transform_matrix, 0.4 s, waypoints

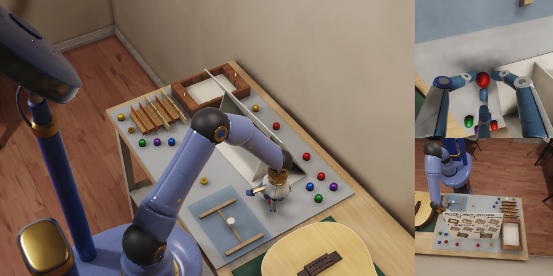R 552 73 29, 11 12 -99, 65 74 16, 33, tips 0 -24 147, 21 12 146, -21 12 146. Base. Camera -175 -678 1441, 36 58 -73, 85 -53 0
matrix: -0.751 0.651 0.107 0.552 0.660 0.741 0.125 0.073 0.002 0.165 -0.986 0.029; gripper: 0.033; thumb: 0.000 -0.024 0.147; index: 0.021 0.012 0.146; middle: -0.021 0.012 0.146
base: 0.000 0.000 0.000

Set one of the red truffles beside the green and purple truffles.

matrix: -0.751 0.651 0.108 0.552 0.660 0.741 0.125 0.073 0.001 0.165 -0.986 0.029; gripper: 0.020; thumb: 0.000 -0.016 0.147; index: 0.015 0.008 0.147; middle: -0.015 0.009 0.146
